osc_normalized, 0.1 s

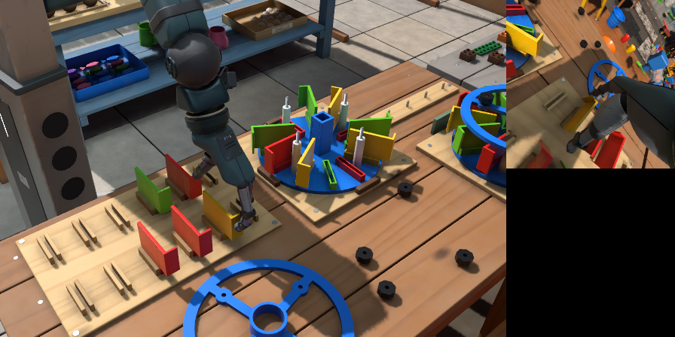R -62 -613 81, -8 30 -95, -2 -95 -30, 96, tips 15 -11 123, 21 102 125, 4 104 125. Base. Camera -498 -1098 680, 56 53 -64, 69 -72 0

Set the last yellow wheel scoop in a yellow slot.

[0.003, 0.000, -0.044, 0.000, 0.000, 0.000, -1.00, 0.000, 0.000, 0.000, 0.000, 0.000, 0.000, 0.000, 0.000, 0.000, 0.000, 0.000, 0.000]
